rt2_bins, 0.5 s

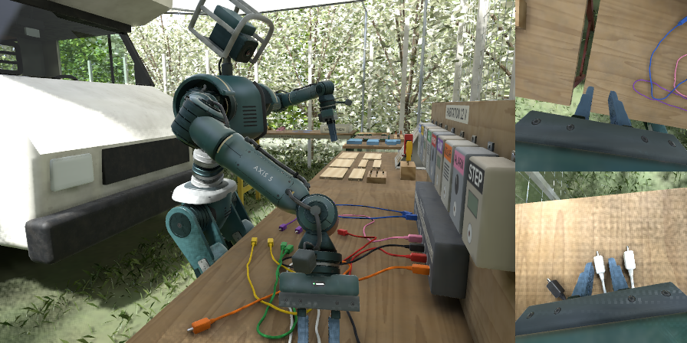R 461 -691 15, 10 -49 -87, -98 -18 -1, 28. L 339 374 232, 20 -1 -98, -2 -100 0, 28. Base. Camera 530 -1119 368, -33 93 -18, 94 33 -2

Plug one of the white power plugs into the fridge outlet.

0 128 128 129 128 128 128 255 128 128 128 128 128 128 191 128 128 128
